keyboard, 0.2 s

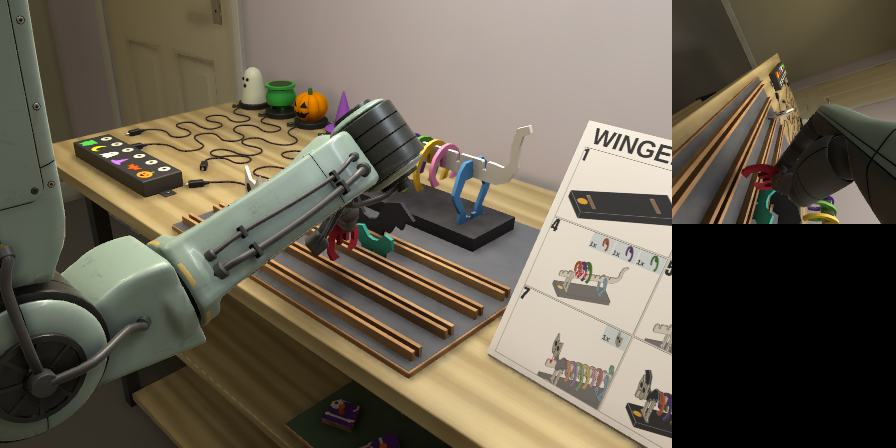R 2 370 762, 28 81 52, -68 -22 70, 0, tips 18 45 148, 22 63 150, 8 53 83, -13 49 75. Base. Camera 464, 0 44 90, 100 1 0

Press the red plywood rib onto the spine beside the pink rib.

> d24 r29 w20 e1 thumb 0 -1 2 middle 0 0 -2 ring 0 1 -2
